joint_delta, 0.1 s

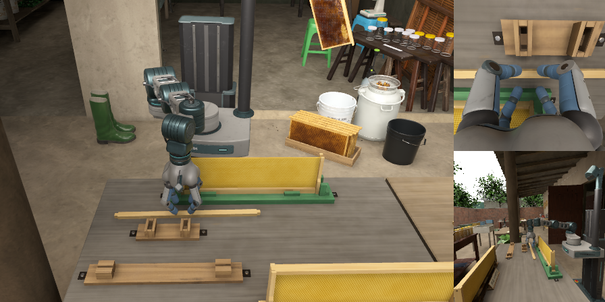R joints 102 -125 71 18 44 90 108, 531 1 47, 1 0 -100, -62 -78 -1, 47, tips 0 -33 157, 33 0 157, 0 33 157, -34 0 157. Torso joints 510. Base. Camera 1433 183 833, -84 -5 -54, -7 100 2

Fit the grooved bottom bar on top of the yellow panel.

R498502519483501503498499i500500500m500500500r500500500
